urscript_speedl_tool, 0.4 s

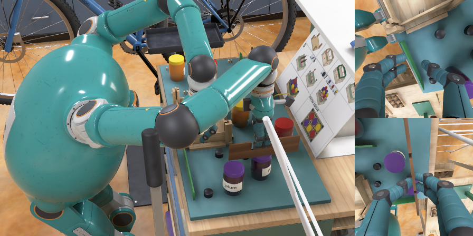R 184 877 1011, 2 99 -12, 14 -13 -98, 0, tips 0 -8 145, 12 7 146, -12 8 146. L 16 936 1110, -9 100 3, 95 10 -30, 27, tips 0 23 145, 12 -22 147, -12 -22 146. Base. Camera 1935, -2 62 79, 100 4 0

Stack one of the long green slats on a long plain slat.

speedl(in_tool([0.000, 0.000, 0.000, 0.00, 0.00, 0.00]), a=5) # right
rq_move(255) # right
set_thumb([0.000, 0.000, 0.000]) # right
set_index([0.000, 0.000, 0.000]) # right
set_middle([0.000, 0.000, 0.000]) # right
speedl(in_tool([-0.074, -0.027, 0.061, 0.00, -0.09, -0.92]), a=5) # left
rq_move(199) # left
set_thumb([0.000, 0.000, 0.000]) # left
set_index([0.000, 0.000, 0.000]) # left
set_middle([0.000, 0.000, 0.000]) # left
set_base([0.000, 0.000, 0.000])
